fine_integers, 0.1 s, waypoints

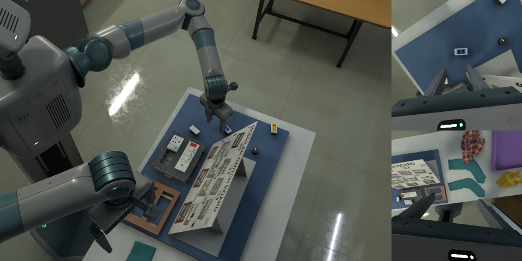R 595 -78 1279, 0 0 -100, 0 -100 0, 128. L 418 510 897, 1 10 -99, 100 -8 0, 60. Base. Camera 892 -219 2133, -35 44 -83, 76 65 3
59480,-7763,127882,31397,-7,-30,12800,41835,50992,89731,-22511,-20854,-1139,5975,0,0,0

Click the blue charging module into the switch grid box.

59471,-7824,127860,31408,-12,-17,12800,44265,55287,87987,-22917,-19729,-1956,5975,-26,33,1
